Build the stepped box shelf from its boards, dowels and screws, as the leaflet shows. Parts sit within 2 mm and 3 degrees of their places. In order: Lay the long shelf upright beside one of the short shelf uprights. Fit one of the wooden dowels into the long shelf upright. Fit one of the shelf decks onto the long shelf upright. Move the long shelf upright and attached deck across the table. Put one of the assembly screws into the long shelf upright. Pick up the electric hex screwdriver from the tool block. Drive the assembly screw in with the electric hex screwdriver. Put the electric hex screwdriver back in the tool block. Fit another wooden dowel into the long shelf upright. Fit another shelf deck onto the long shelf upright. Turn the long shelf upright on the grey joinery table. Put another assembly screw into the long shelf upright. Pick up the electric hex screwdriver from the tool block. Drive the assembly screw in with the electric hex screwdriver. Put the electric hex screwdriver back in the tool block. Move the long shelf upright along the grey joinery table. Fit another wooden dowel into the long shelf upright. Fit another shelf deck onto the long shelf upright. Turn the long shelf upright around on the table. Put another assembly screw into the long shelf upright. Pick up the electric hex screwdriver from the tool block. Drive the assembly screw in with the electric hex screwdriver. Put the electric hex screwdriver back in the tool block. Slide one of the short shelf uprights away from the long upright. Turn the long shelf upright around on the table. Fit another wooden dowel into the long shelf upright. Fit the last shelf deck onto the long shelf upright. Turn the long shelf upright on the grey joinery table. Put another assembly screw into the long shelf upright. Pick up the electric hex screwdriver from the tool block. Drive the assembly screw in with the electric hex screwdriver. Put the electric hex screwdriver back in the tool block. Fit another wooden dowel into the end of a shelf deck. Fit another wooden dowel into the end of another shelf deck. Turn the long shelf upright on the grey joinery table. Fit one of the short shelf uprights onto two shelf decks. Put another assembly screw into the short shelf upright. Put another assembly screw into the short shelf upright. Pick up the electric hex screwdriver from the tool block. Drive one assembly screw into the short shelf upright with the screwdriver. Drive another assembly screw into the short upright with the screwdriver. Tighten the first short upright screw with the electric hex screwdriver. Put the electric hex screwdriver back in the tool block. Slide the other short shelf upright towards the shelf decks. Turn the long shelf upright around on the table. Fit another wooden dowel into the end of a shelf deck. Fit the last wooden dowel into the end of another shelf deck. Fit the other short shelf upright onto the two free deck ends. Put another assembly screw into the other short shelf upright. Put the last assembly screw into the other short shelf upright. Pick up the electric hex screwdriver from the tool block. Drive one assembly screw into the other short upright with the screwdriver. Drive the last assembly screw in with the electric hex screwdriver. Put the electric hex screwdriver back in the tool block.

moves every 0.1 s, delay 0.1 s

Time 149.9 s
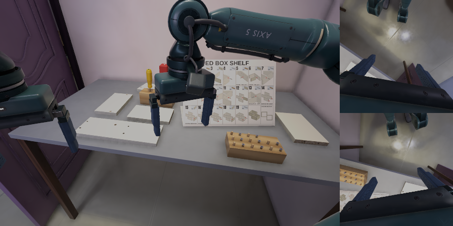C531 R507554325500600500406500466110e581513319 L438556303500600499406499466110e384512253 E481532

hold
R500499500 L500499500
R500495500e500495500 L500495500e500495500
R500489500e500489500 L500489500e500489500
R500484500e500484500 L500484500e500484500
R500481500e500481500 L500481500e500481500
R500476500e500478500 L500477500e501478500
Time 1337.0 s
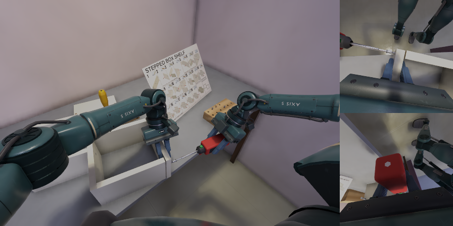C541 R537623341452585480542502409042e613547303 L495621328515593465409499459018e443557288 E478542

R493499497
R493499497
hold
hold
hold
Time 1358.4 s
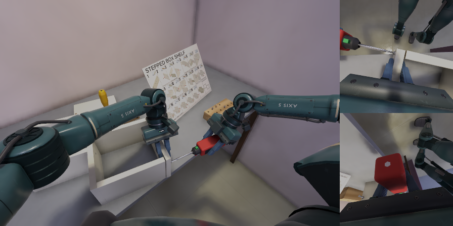C541 R533622340452586482542504409042e613547304 L495621329515593465409499458018e443557288 E478542

R493498494 L509500501
hold
L508500501
hold
L507500500
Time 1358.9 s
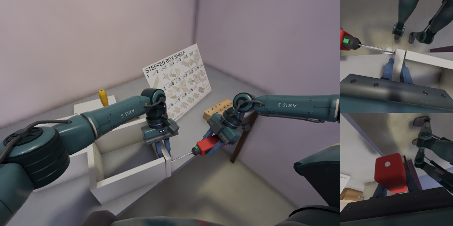C541 R533622340452586481541502409042e612547304 L495621329515593465409499458018e443557288 E478542

hold
R494498495
R494498495
hold
hold
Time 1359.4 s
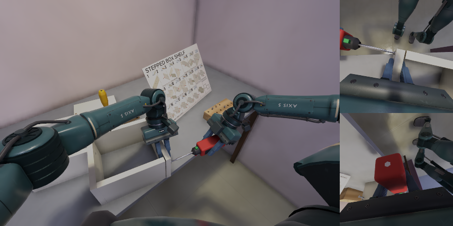C541 R533622340452586481541503409042e613547304 L495621328515593465409499458018e443557288 E478542

hold
hold
hold
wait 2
R493498495
L508500501
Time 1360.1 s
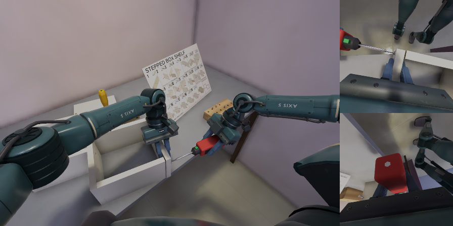C541 R533622340452586482542504409042e613547304 L495621328515593465409499458018e443557288 E478542

hold
hold
hold
hold
hold
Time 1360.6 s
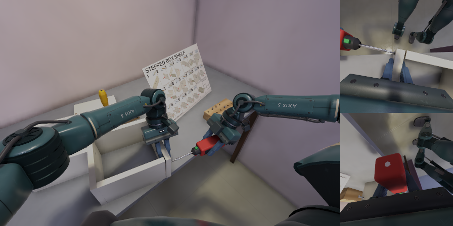C541 R533622340452586481541503409042e613547304 L495621328515593465409499458018e443557288 E478542

hold
hold
hold
hold
hold
hold
